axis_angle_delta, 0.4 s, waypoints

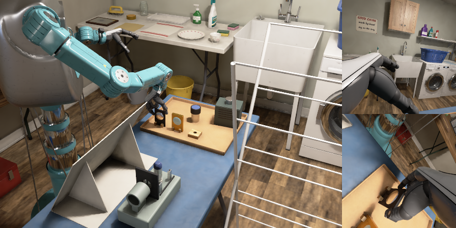R 470 -96 78, 36 -11 -93, -66 67 -34, 39, tips 15 9 125, 15 83 125, 6 44 74. L 409 167 331, 77 -34 -54, -55 -78 -30, 96, tips 15 12 123, 21 -106 124, 4 -106 125. Base. Camera 123 -1422 909, 25 82 -52, 96 -29 0

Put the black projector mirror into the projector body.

right position: 0.0 0.0 0.8; rotation: -0.79 -0.61 0.07 0.1; gripper: 2.1; thumb: 0.0 1.4 -0.1; index: 0.1 -1.4 -0.1; middle: 0.0 0.0 -0.5
left position: 0.0 0.0 0.0
base: 0.0 0.0 0.0
